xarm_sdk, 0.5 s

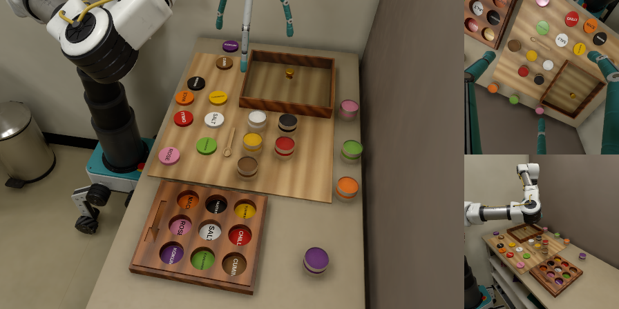R 546 -191 343, 0 0 -100, 0 100 0, 175, tips 0 -96 200, 83 48 200, -83 48 200. Base. Camera 650 -950 870, -12 62 -78, 98 19 -1
arm.set_servo_cartesian([545.9, -190.8, 342.9, 179.8, 0.0, 179.9])
arm.set_gripper_position(850)
arm.move_thumb(0.0, -96.2, 199.6)
arm.move_index(83.2, 48.0, 199.6)
arm.move_middle(-83.2, 48.0, 199.6)
base.move(0.0, 0.0, 0.0)

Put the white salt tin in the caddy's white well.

arm.set_servo_cartesian([546.1, -191.5, 289.3, 179.7, 0.0, 179.9])
base.move(0.0, 0.1, 0.0)
